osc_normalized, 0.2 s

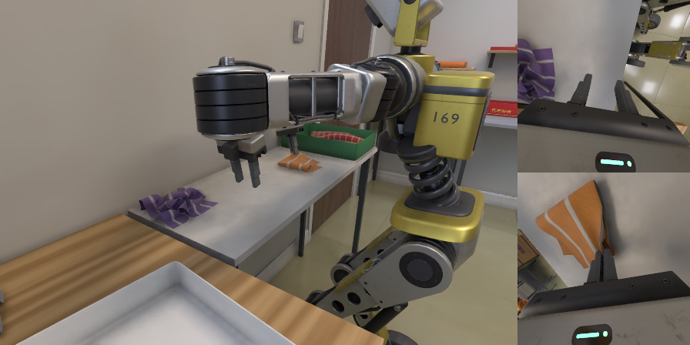R 476 -257 41, -30 3 -95, 95 -9 -30, 3. L 306 250 123, -1 -24 -97, -100 1 1, 42. Base. Camera -150 805 413, 57 -75 -35, -79 -61 1

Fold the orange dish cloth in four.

[-0.017, 0.020, -0.008, 0.001, 0.018, -0.026, 1.00, 0.000, 0.000, 0.000, 0.000, 0.000, 0.000, 0.23, 0.000, 0.000, 0.000]
